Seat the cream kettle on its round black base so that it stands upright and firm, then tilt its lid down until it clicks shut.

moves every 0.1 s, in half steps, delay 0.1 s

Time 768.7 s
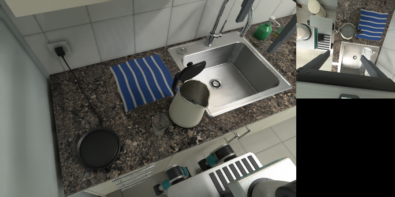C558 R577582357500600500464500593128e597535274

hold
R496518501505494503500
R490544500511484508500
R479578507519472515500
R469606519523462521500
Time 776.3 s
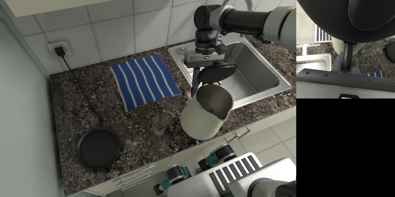C558 R552643341505589454401500490024e588549302

R428432414493544497500
R406444425492544499500
R390460440492542499500
R379474452492540501500
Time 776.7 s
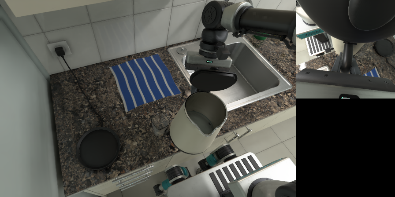C558 R540631325491589455402501521024e589540285

R373488463494536501500
R366498472494536501500
R367510480492534501500
R366520486492534503500
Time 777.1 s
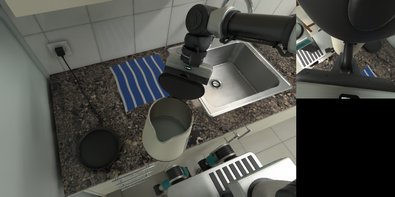C558 R521630319483589458409502541024e586540284

R367530490492534503500
R369536492494534503500
R372546493495532505500e454530527
R374554495495532505500e451534526
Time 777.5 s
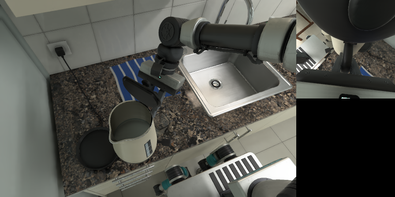C558 R498636317475589462420503559024e577543287

R382560496495532505500e449536526
R388562495495532505500e449538524
R404560493495528505500e456534519
R424550491495522505500
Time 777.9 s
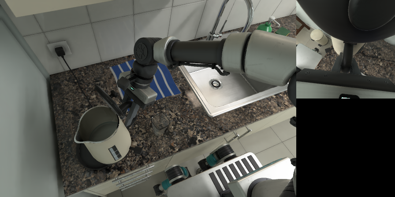C558 R478648316469590469434503575024e567549291

R448532494495514507500
R471512496495508507500
R486498500
hold
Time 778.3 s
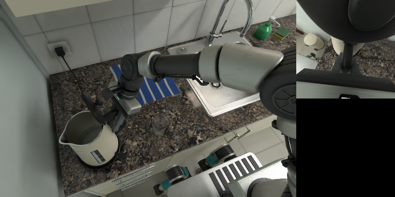C558 R468656314466590472442503581024e560554292

R496490501497500509500
R498490502498500510500
R500488500498500510500
R502490500496500511500
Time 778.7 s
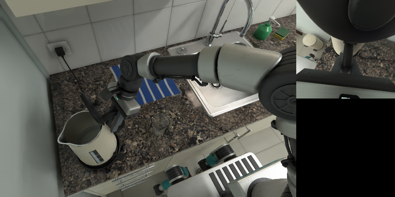C558 R467657314464589473443502582024e560554292

hold
hold
R500490500497500507500
hold
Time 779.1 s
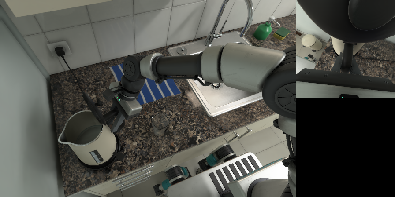C558 R467657314462588473443501582024e561554293

hold
R500500500
R498508502497500509500
R500516502
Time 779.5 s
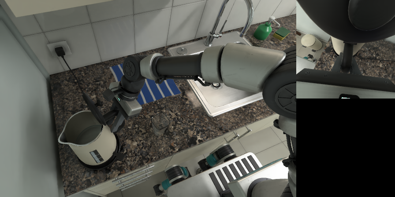C558 R467657314462589473443500582024e561554293

R500516502497500507500
R502514500
R500512500
R500508500497500505500
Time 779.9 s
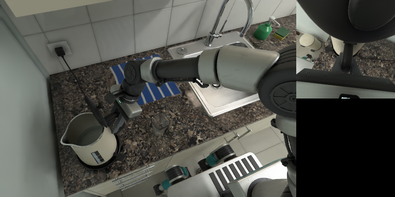C558 R467661315462588474443499582024e560555294

R502506500499500504500
hold
hold
hold
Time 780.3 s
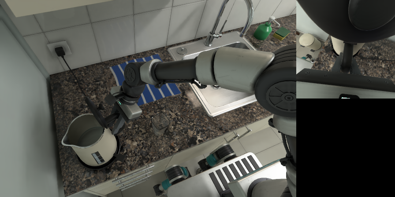C558 R467663315461588473443500582024e560556295

R502492500495500507500
hold
R502492500497500505500
R500492500
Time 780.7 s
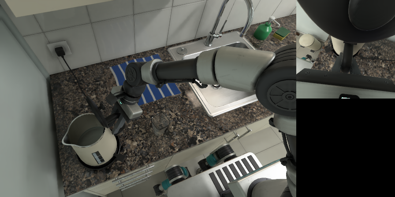C558 R467663315460588473443500582024e561556295

R502492500495500507500
hold
hold
R500492500497500505500
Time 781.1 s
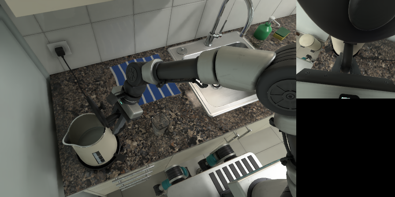C558 R468663315460587473443500582024e561556295

hold
R498500498500500500522
hold
R500500500
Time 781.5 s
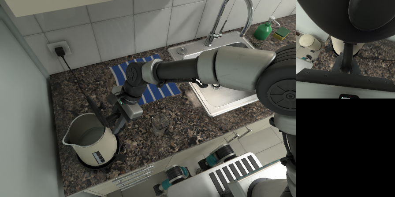C558 R468663315461588473443500582025e560556295

hold
R504498501500500500500
R509482505
R514460510499498504500
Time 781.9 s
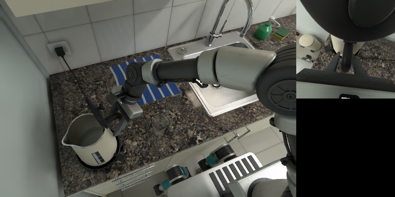C558 R468663315460588473443500582046e561556295

R516426514492498513500
R516400514485498521500
R514382510480500525500
R507376505480500525500
